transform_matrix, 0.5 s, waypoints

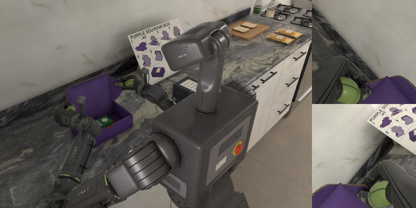R 591 -132 1087, 81 55 -20, 56 -83 -1, 0, tips 15 40 124, 21 53 125, 4 53 125, -13 53 121, -28 61 109. L 604 123 1084, 77 -61 -20, -62 -78 0, 0, tips 16 -38 124, 22 -51 126, 4 -51 124, -12 -51 120, -28 -55 109. Base. Camera -331 567 1759, 57 -59 -57, -72 -70 0
right matrix: 0.171 0.563 0.808 0.591 0.102 -0.826 0.554 -0.132 0.980 -0.012 -0.199 1.087; gripper: 0.000; thumb: 0.015 0.040 0.124; index: 0.021 0.053 0.125; middle: 0.004 0.053 0.125; ring: -0.013 0.053 0.121; little: -0.028 0.061 0.109
left matrix: 0.155 -0.623 0.767 0.604 -0.119 -0.782 -0.612 0.123 0.981 0.003 -0.195 1.084; gripper: 0.000; thumb: 0.016 -0.038 0.124; index: 0.022 -0.051 0.126; middle: 0.004 -0.051 0.124; ring: -0.012 -0.051 0.120; little: -0.028 -0.055 0.109
base: 0.000 0.000 0.000

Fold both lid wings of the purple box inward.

right matrix: 0.190 0.385 0.903 0.588 0.067 -0.923 0.380 -0.107 0.980 -0.012 -0.201 1.087; thumb: 0.017 0.054 0.118; index: 0.020 0.042 0.121; middle: 0.004 0.049 0.123; ring: -0.013 0.052 0.120; little: -0.028 0.060 0.109
left matrix: 0.173 -0.449 0.877 0.598 -0.088 -0.894 -0.440 0.098 0.981 -0.001 -0.194 1.084; gripper: 0.001; thumb: 0.017 -0.054 0.117; index: 0.020 -0.040 0.122; middle: 0.004 -0.049 0.123; ring: -0.012 -0.050 0.121; little: -0.027 -0.055 0.109
